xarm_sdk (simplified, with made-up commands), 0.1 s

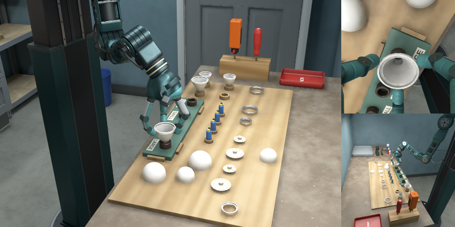R 421 -172 91, 0 -1 -100, -99 -13 0, 60, tips 0 -39 152, 33 19 153, -33 19 152. Base. Camera 972 -962 642, -49 73 -47, 84 55 -3
arm.set_servo_cartesian([420.9, -171.5, 90.9, 179.8, -0.3, -82.5])
arm.set_gripper_position(344)
arm.move_thumb(0.0, -38.6, 152.4)
arm.move_index(33.2, 19.2, 152.5)
arm.move_middle(-32.7, 18.9, 152.3)
base.move(0.0, 0.0, 0.0)

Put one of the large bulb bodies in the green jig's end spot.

arm.set_servo_cartesian([420.8, -171.5, 90.9, 179.8, -0.3, -82.6])
arm.set_gripper_position(407)
arm.move_thumb(0.0, -43.9, 152.4)
arm.move_index(37.7, 21.9, 152.5)
arm.move_middle(-37.2, 21.6, 152.3)
